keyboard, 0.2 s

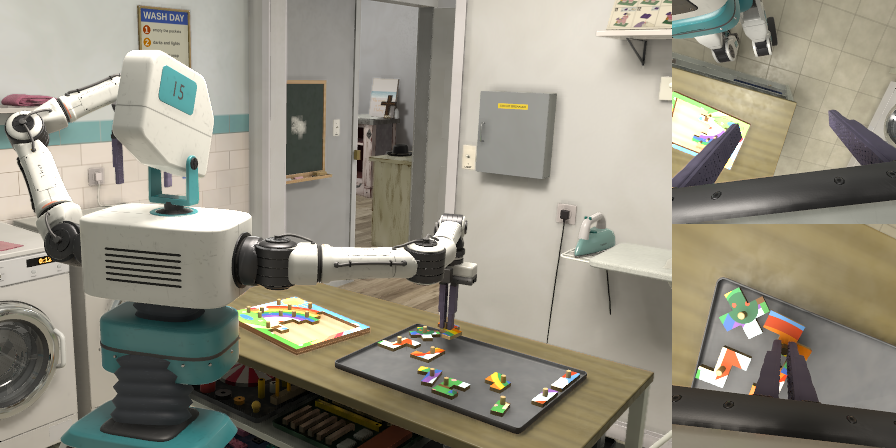R 300 633 1728, 0 100 0, 89 0 -46, 9. L -494 291 1817, 0 100 0, -97 0 26, 128. Base. Camera 697, 0 21 98, 100 -2 0

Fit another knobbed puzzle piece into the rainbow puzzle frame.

R> a38 r17 w17 e1 x9
